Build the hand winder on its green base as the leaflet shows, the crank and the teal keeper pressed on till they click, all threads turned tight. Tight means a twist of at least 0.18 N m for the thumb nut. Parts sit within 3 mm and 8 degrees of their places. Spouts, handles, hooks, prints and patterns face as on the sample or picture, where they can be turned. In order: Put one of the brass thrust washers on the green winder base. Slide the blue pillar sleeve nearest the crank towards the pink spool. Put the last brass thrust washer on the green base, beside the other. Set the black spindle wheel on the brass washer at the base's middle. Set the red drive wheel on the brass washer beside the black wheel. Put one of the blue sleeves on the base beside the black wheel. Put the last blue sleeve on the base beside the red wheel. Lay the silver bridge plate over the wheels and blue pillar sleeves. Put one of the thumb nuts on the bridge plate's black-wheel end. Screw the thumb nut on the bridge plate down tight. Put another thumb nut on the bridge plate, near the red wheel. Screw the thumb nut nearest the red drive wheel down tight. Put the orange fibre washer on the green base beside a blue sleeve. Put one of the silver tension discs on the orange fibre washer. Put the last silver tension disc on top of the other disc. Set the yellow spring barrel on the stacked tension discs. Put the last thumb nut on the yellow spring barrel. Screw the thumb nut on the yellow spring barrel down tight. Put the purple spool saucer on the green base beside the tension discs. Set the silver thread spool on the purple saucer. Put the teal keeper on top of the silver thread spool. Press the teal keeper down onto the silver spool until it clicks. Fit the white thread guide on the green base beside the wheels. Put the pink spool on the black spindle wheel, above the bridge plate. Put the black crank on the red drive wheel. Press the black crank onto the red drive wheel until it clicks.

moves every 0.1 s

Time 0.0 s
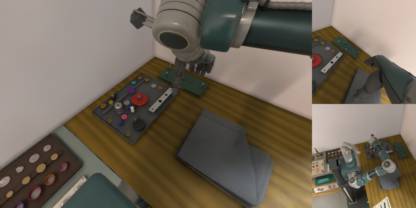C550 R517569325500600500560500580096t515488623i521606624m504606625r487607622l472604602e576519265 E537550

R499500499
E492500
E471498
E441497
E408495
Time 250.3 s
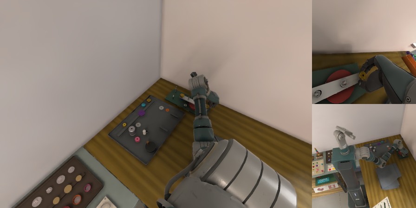C548 R571658381500600500597500524027t514525624i523566625m505568626r490543556l478542551e544629293 E454548

R499499499500443500500i500507500m501506499r500499504l500499503
R500499499500443499500t501499500i500503500m501503499r500498507l500499504e547493465
R500499499500443499500m500500501r500499504
R501499498500443500500i500499500m500499500r500500504l501498504
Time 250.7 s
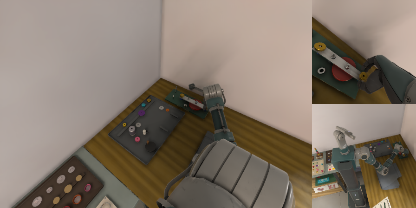C548 R570659381501600499548500588036t515522624i523572625m506573625r490541562l478541555e562627279 E454548

R500499498501443501500r500500502
R501499499501444501500m500499500r500500502l501499503
R501499500500446500500t500502500i500498500m500498500r500499502
R501499500500446500500t500504500i500499500m500499500e521471524
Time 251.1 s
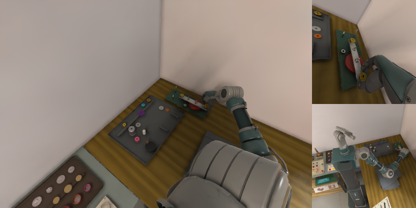C548 R570659381501600499470501595034t515522624i523571625m506571625r490541565l479539559e580615278 E454548

R501499500501446500500t499500500l500500501
R501498500501445501500t500499500i500501500m500501500
R500498499500445500500t499500500i500499500m500499500
R500497499500461500500t500504500i500498500
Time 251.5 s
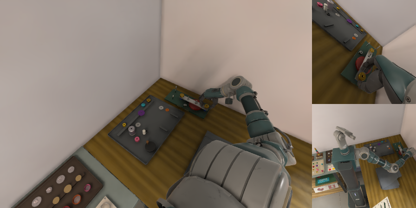C548 R571659381501600500411500546033t515523624i523571625m506571625r490540566l479539560e582604293 E454548

R500497499500481500500t500501500i500499500m500499500
Rm500499500
R500499498500499500500
hold
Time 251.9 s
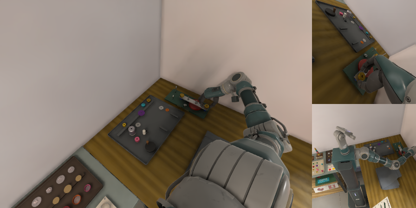C548 R571658380500600500405500530030t515524624i524570625m506569625r490540566l479539560e581601297 E454548

hold
R500499498500498500500t500502500i500499500m500499500
R500499498500496500500t500505500i500495500m500496500
R500499498500498500500
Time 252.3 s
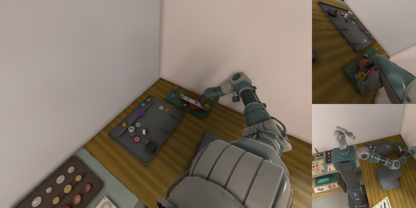C548 R571658380500600500404500528028t515526624i524568625m506568625r490540566l479539560e581601298 E454548

R499500498500501500500t500505500i500495500m500496500
R499500498500503500500t500499500i500495500m500496500
R499499498500506500500i500495500m500496500
R499500499500524500500t501502500i500499500m501500500
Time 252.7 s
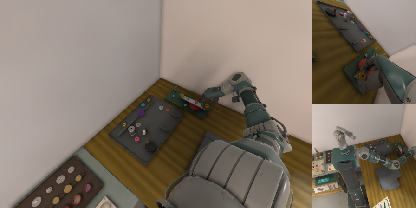C548 R571658380500600500405500532022t514526625i524563626m506564625r490540566l479539560e581601297 E454548

R500500499500544500500t501509498i500499499m500499499r500500499l500500499
R500499498500553501500t502515496i499497498m500497498r500500497l501500497
R500498498500553501500t502515496i499495498m499494498
R499498500500553501500t502512497i499493498r500500497e492521472
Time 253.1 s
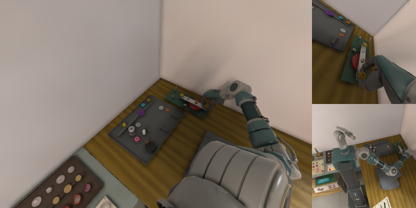C548 R571659380500600499439501579020t514530624i524564625m506565625r490540564l479539558e583610280 E454548

R498498500501553500500m500492497r500500497l501500497
R498499500501554500500e473528491
R499499500500555501500r500500497
R499499500500557501500r500500497l500500498
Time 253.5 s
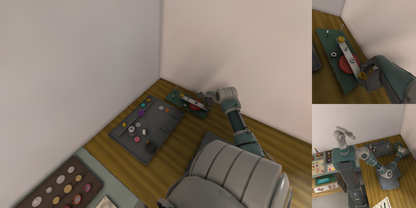C548 R571659381500600500521500598020t514530624i524564625m507564625r490540560l480539555e573621275 E454548

R499499500499558500500
R499499500499558500500
R499499500499558500500t502512497m499494498r499501498l500501498
R499499500499558500500
